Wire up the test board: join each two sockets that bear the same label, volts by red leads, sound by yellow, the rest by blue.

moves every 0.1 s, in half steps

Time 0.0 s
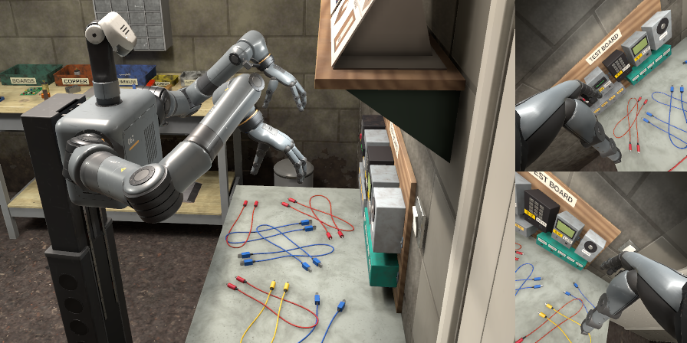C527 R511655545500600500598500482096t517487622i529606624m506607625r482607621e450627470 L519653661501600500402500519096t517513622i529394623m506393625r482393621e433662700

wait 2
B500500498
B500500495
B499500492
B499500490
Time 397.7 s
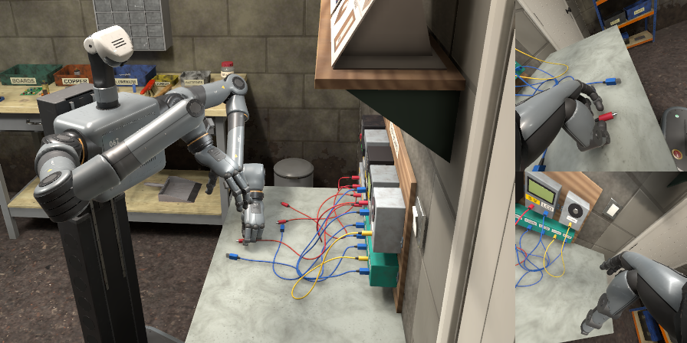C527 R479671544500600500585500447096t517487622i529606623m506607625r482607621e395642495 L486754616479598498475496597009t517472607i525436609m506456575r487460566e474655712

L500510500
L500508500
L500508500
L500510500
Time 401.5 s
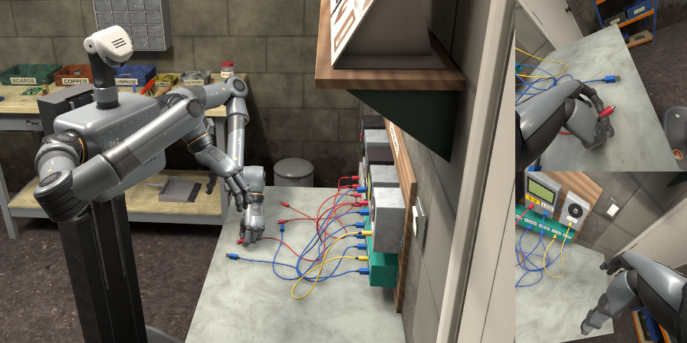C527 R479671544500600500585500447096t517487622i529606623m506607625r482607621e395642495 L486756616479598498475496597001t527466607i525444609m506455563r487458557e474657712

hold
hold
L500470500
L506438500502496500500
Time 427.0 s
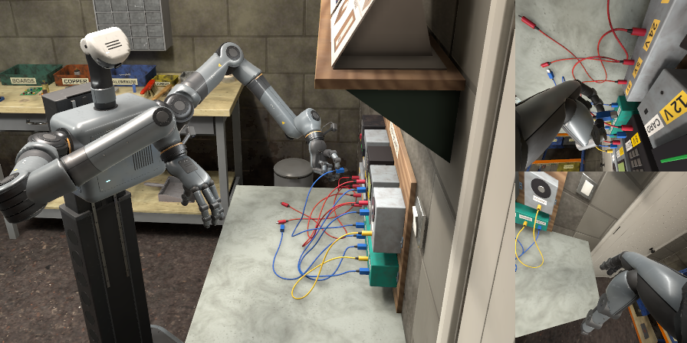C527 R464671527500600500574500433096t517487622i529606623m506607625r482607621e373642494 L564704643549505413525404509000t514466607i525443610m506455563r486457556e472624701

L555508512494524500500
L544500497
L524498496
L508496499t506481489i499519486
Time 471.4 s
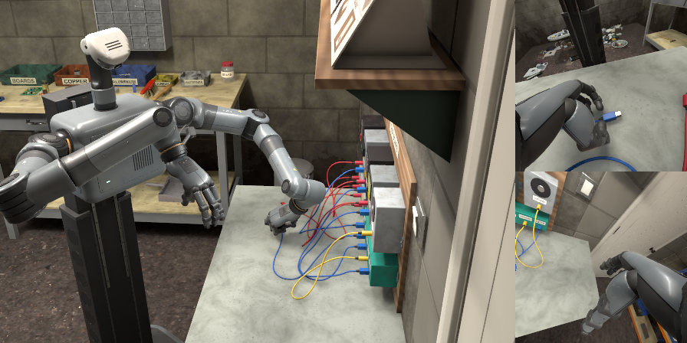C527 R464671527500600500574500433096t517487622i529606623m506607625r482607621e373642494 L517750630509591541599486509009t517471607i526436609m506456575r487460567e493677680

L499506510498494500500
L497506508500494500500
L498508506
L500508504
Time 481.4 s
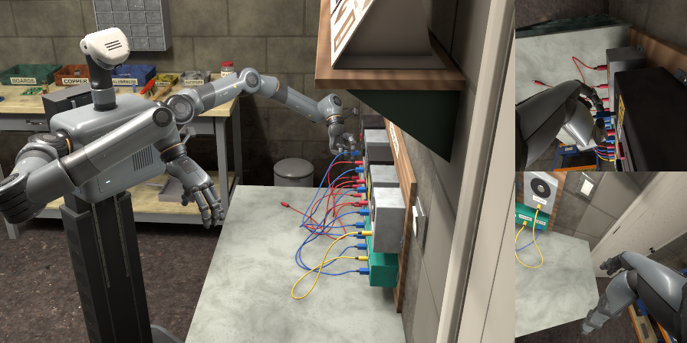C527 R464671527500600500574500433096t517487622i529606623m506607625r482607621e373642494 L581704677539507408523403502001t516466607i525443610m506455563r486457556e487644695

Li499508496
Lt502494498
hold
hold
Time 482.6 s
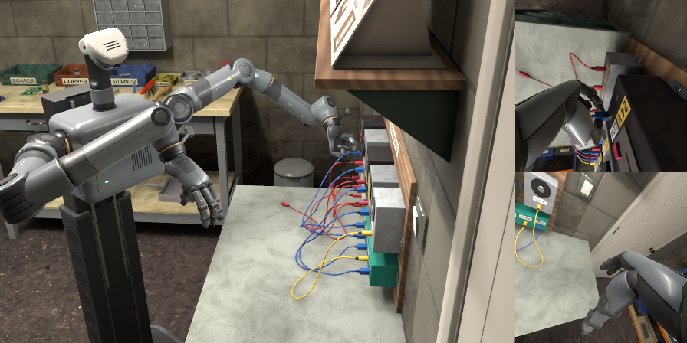C527 R463670527500600500574500433096t517487622i529606623m506607625r482607621e373642494 L583704677557506418519402506000t513465606i525442610m506455563r486457556e482637698

hold
hold
hold
hold
hold
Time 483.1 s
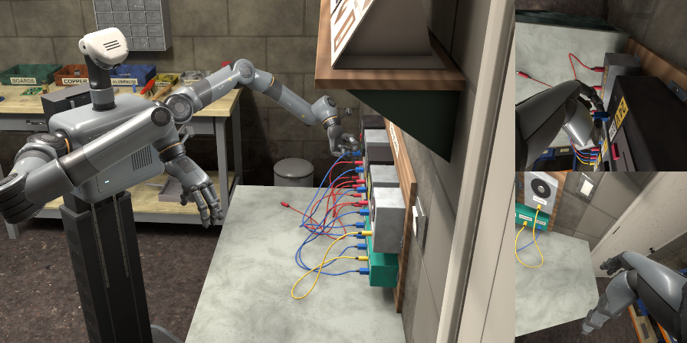C527 R463670527500600500574500433096t517487622i529606623m506607625r482607621e373642494 L584704677557506418519402506000t512464606i525442610m506455563r486457556e483637698

hold
L510500499500500500500t508482491
L502500500t507488494i499514490m500501503r500501503
L502500500t505498499i500503496m500500506r500503506
L500500500t504505501i501496499m500501510r500503510
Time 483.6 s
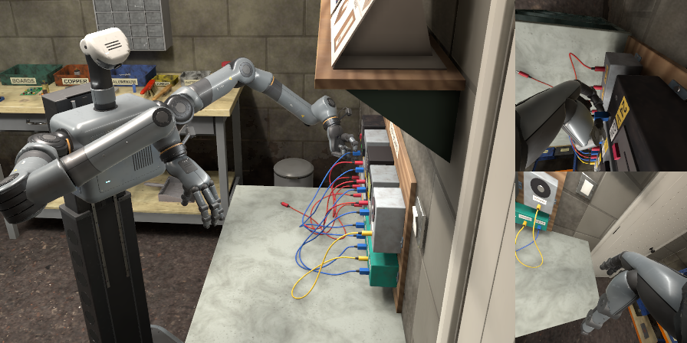C527 R464671527500600500574500433096t517487622i529606623m506607625r482607621e373642494 L584704677557506418519402506000t514465606i525442609m506456568r487459560e482636698

L494500500502500498500t504505501i501495499m500501508
L486502499504500496500t503506502i500495500m500500503r500500507
L480502499504500494500t501503501i500498500m500500503
L478500500502500494500t500501500m500499503
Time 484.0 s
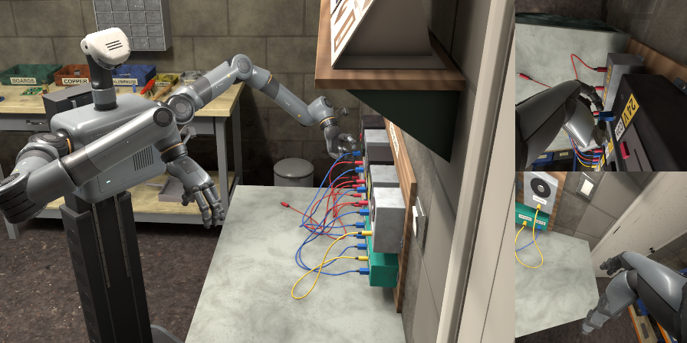C527 R464671527500600500574500433096t517487622i529606623m506607625r482607621e373642494 L581704677557506418516401504008t518471608i525437609m506456574r487460569e480633699

L478500498502500494500t500499500i500501500m500500502r500499500
L482500497504500496500r500500498
L490500497502500498500
hold
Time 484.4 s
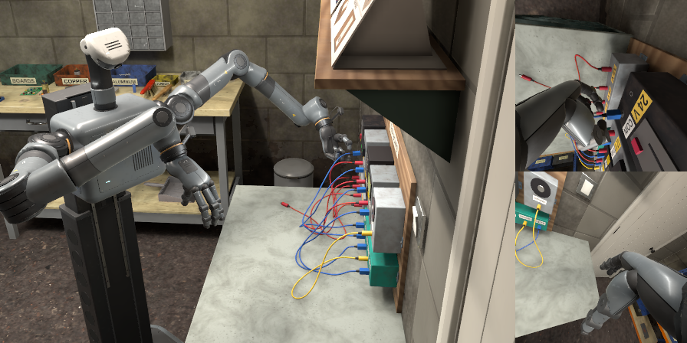C527 R464671527500600500574500433096t517487622i529606623m506607625r482607621e373642494 L578704676557506418513401502007t518470608i525437609m506456575r487460567e477630700

hold
hold
Lt500498500i500503500
Lt500496500i500505500
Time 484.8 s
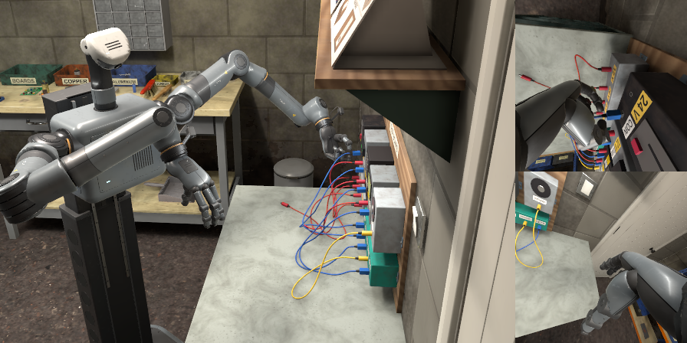C527 R464671527500600500574500433096t517487622i529606623m506607625r482607621e373642494 L578704677557506418513401502006t518470608i525438609m506456575r487460567e477630700

hold
Lt499497500i499505500
Lt499497499i499505500
Lt500497500i500505500
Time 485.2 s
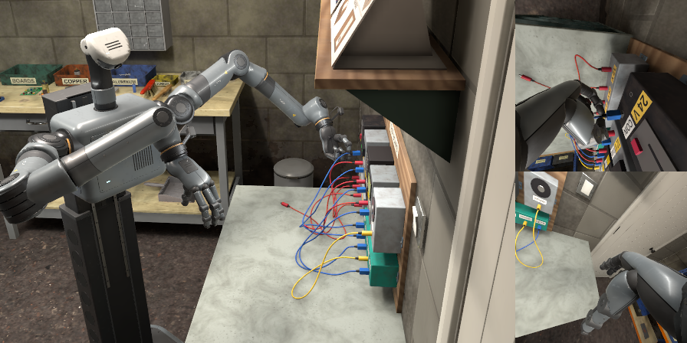C527 R464671527500600500574500433096t517487622i529606623m506607625r482607621e373642494 L578704677557506418513401502000t517465608i525445609m506456575r487460567e477630700

Lt500496500i499505500
Lt500496500i500500499
Lt500495499i500499499
Lt501496497i500505497m500500499
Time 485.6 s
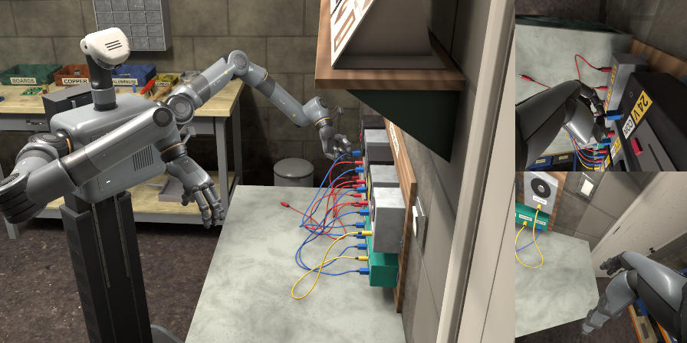C527 R464671527500600500574500433096t517487622i529606623m506607625r482607621e373642494 L578704677557506418513401502000t517462608i525445609m506456575r487460567e477630700

Lt502490494i499513493m500500497r500500497
Lt503483489i498519487
Lt504481488i499520486m500500497r500500497
Lm500500497r500500497
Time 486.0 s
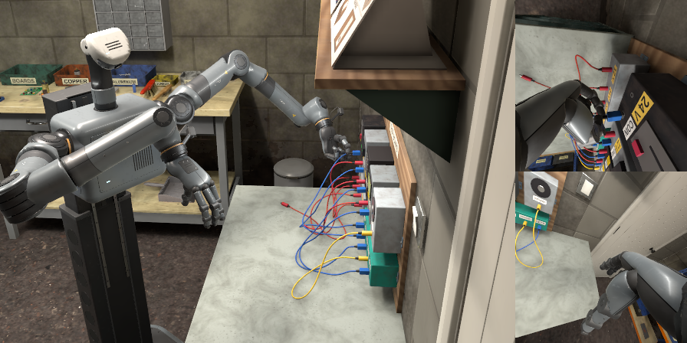C527 R464671527500600500574500433096t517487622i529606623m506607625r482607621e373642494 L577705677557506418514401502000t516459606i524449609m506456572r487460564e477630700

L502496500t505484491m500500497r500500497
Lm500500497r500500497
L506498498m500500497r500500497
L510498499i499519486m500500497
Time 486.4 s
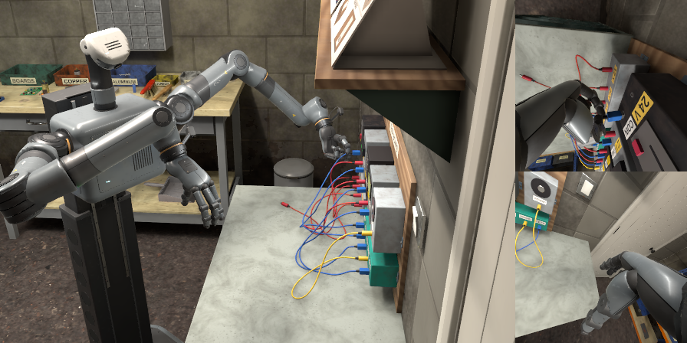C527 R464671527500600500574500433096t517487622i529606623m506607625r482607621e373642494 L577705677557506418514401502000t516459606i524449609m506456568r487460560e477630700

L516498497m500500497r500499497
L520498495m500500497
L524498496500500498500
L528498496m500499498r500499499
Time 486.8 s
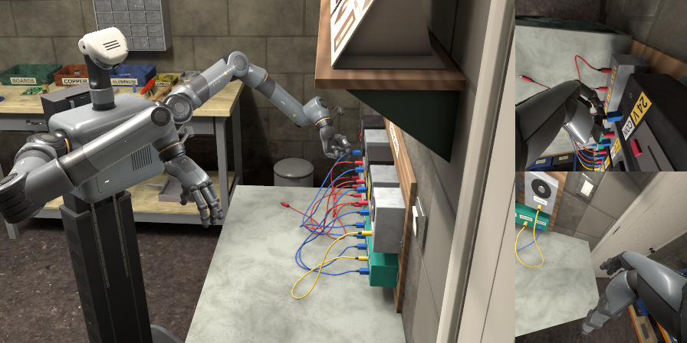C527 R463670528500600500574500433096t517487622i529606623m506607625r482607621e373642494 L578705677557506418513401502000t515459606i524449609m506456565r487459557e478631700

L533496492
hold
R504502496 L525494490
hold
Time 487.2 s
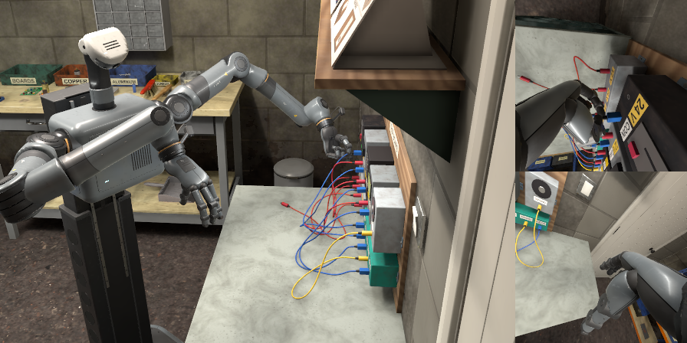C527 R463670528500600500574500433096t517487622i529606623m506607625r482607621e373642494 L579705677557507418514401502000t515459605i524449608m506455564r487458557e478632700

hold
L519496491i498518487r500499500
L512498495500500500500t504491495i499511492m500501502r500500502
L506498496t503504501i501496498m500500506r500501505
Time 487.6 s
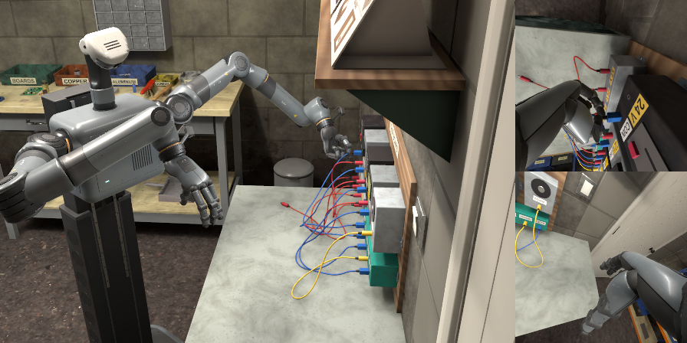C527 R463670527500600500574500433096t517487622i529606623m506607625r482607621e373642494 L579705677558507419514401502000t515459605i524449608m506456565r487458558e478631700

L502500496t501514502i501485500m500501510r500503507
R506502500 L500502500t501516503i501484501m500500509r500502507
Lt502515503i501487502r500500505
L498502504t501506501i500496501
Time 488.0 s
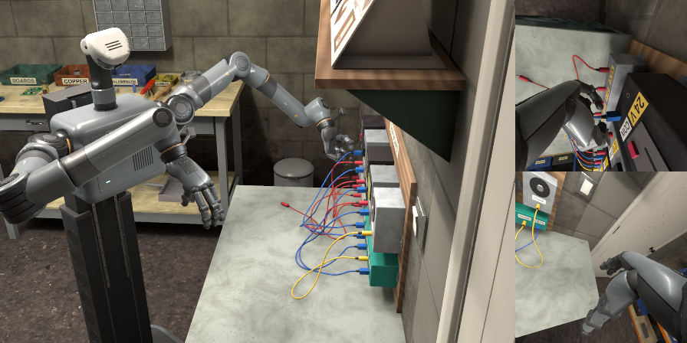C527 R464671527500600500574500433096t517487622i529606623m506607625r482607621e373642494 L579705676557507418514401502013t517474608i526434609m506456574r487460565e478631700

R500498502 L498500506t501500500
L498498504m500500501
R500500500
hold
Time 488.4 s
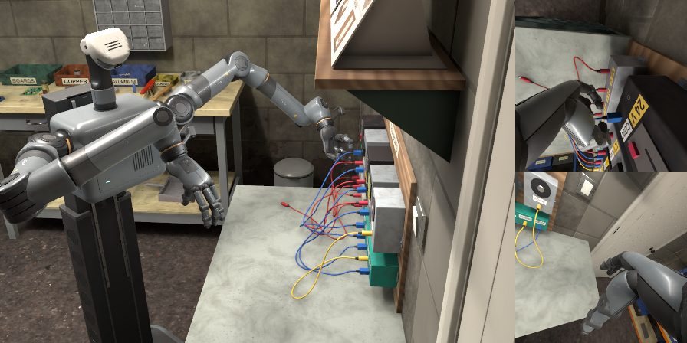C527 R464671527500600500574500433096t517487622i529606623m506607625r482607621e373642494 L579705678557507418514401502013t518474608i526433609m506456575r487459566e478631700

L496500502t500498500i500503500
R498500500 L479498518t500499499i500502499m500500499
R496500498 L455492535502500504500t500494498i499506497m500500497r500500498
L428476531507498517500t499500500i500501500m500500499r500501500
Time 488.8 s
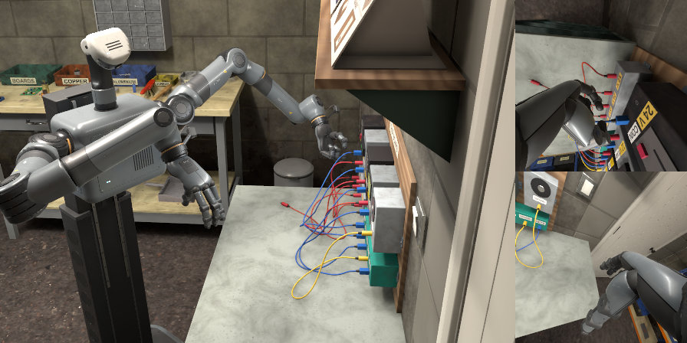C527 R464671527500600500574500433096t517487622i529606623m506607625r482607621e373642494 L572704683557509419517401500007t518471607i525438607m506456573r487459565e475628701

L411460514512498533500t500497499i500504499m500500499r500500499
L413466480516496553500t500501501i500498502m500500502r500500501
L424484446519494570500i500498501r500500501
L439508431517488575500m500500501
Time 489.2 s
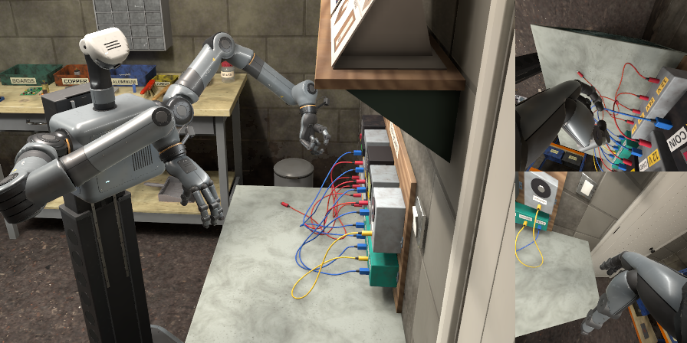C527 R464671527500600500574500433096t517487622i529606623m506607625r482607621e373642494 L554700677551542425555417491008t517471607i525436609m506456575r487460566e466615699

L449526432513480575500
L454536441511472573500
L458540447509464569500
L457540457510456561500
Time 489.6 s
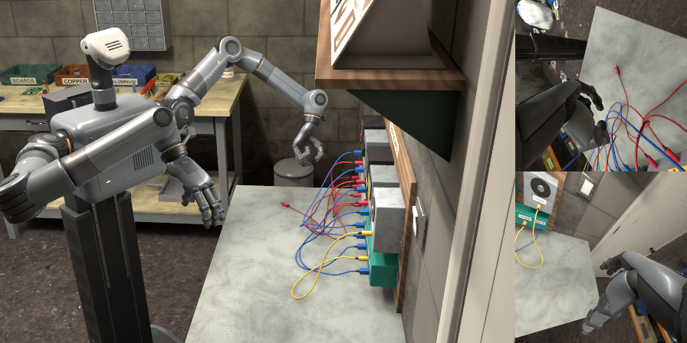C527 R464671527500600500574500433096t517487622i529606623m506607625r482607621e373642494 L543709665537571440590456504009t517471608i526436609m506456575r487460567e472617697

L454540467514450555500
L451542478520444550500
L451548488525442546500
L454554499529442542500
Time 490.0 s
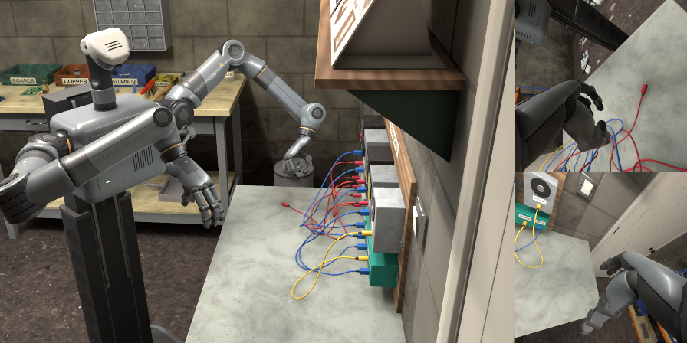C527 R464671527500600500574500433096t517487622i529606623m506607625r482607621e373642494 L533720662528590468591486539009t517471608i526436609m506456575r487460567e475620696

L457558507533444541500
L459562515535446541500
L462564521537448543500
L466572526539450545500
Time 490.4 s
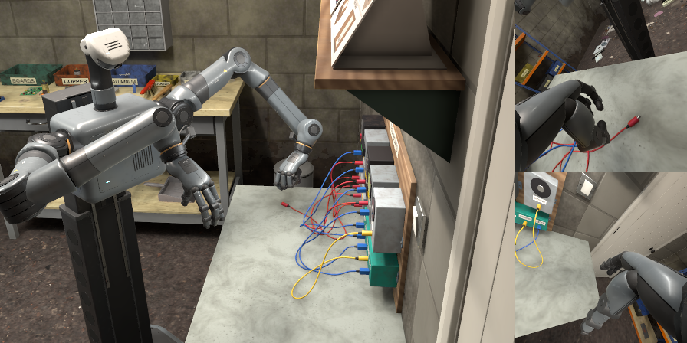C527 R464671527500600500574500433096t517487622i529606623m506607625r482607621e373642494 L524732666508600497574496567009t517471608i526436609m506456575r487460567e479627697

L476580526537456543500
L499576516524472528500
L522560504511488513500
L520534499
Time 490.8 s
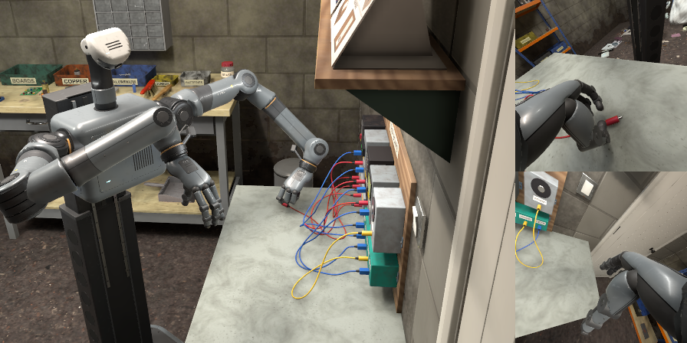C527 R464671527500600500574500433096t517487622i529606623m506607625r482607621e373642494 L524749670484598515558497581009t517471608i526436609m506456575r487460567e484647699

hold
L498498498500500498500
hold
hold
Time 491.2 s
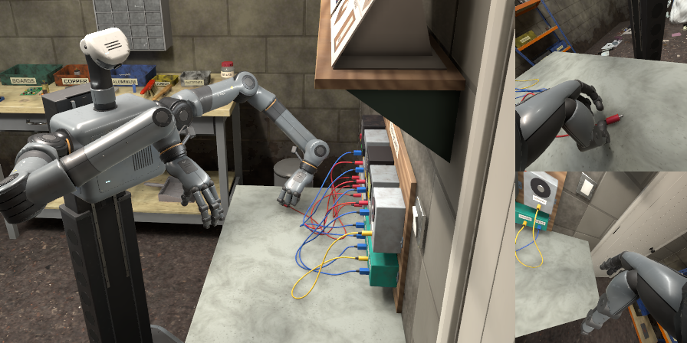C527 R464671527500600500574500433096t517487622i529606623m506607625r482607621e373642494 L524749670485598515558496581009t517471608i526436609m506456575r487460567e484649699

L500504504500498500500
L498508506500496500500
L496508506498496498500
L494506506498496498500
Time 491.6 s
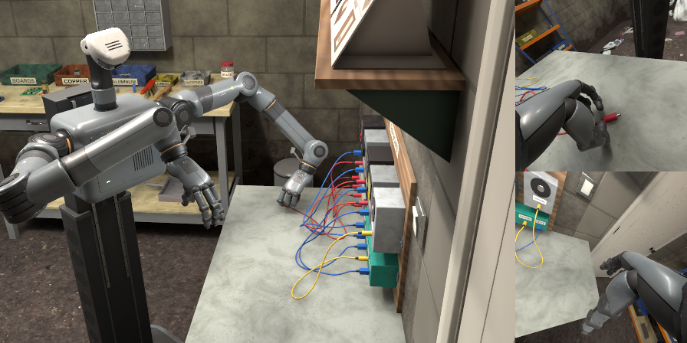C527 R464671527500600500574500433096t517487622i529606623m506607625r482607621e373642494 L523751671485598514556496583009t517471608i526436609m506456575r487460567e484649699

L494506506500496498500
L496508504500496500500
L498510502
L498510500
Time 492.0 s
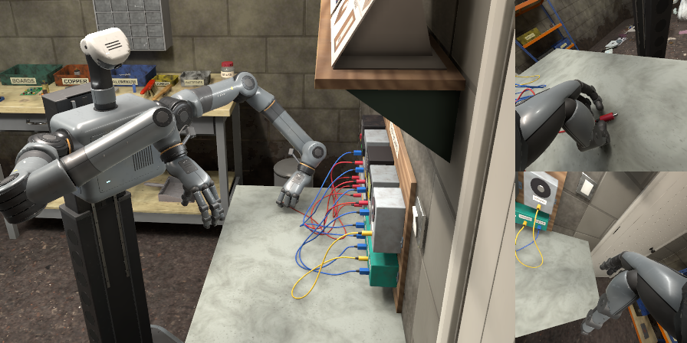C527 R464671527500600500574500433096t517487622i529606623m506607625r482607621e373642494 L522753672485598514554497584009t517471608i526436609m506456575r487460567e483649700

L500510500
L500510500
L500508500
L500508500
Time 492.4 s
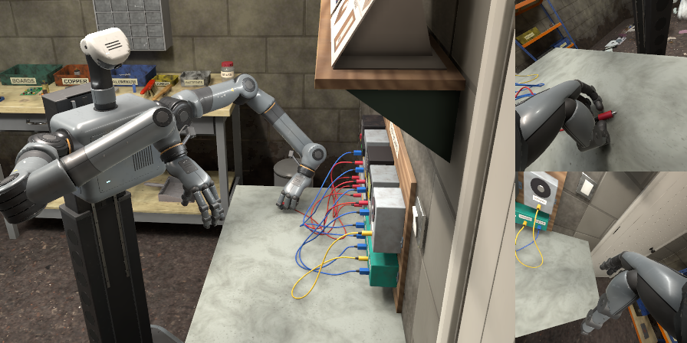C527 R464671527500600500574500433096t517487622i529606623m506607625r482607621e373642494 L523755672485598514554496584009t517471608i526436609m506456575r487460567e484651700

L500510500
L500510500
L500500500
hold
